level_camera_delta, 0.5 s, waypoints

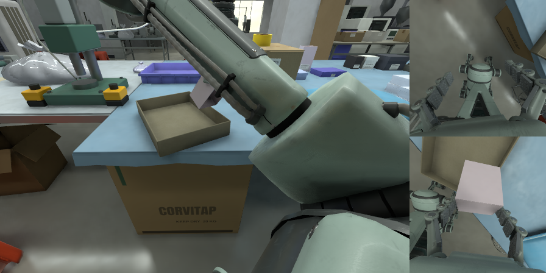R 44 143 546, -3 99 -10, 73 9 68, 89. L -333 67 152, 0 100 0, 42 0 91, 116. Camera 338, 0 56 83, 100 0 0

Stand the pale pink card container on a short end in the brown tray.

R412524465470517464491 L500500500500500500500
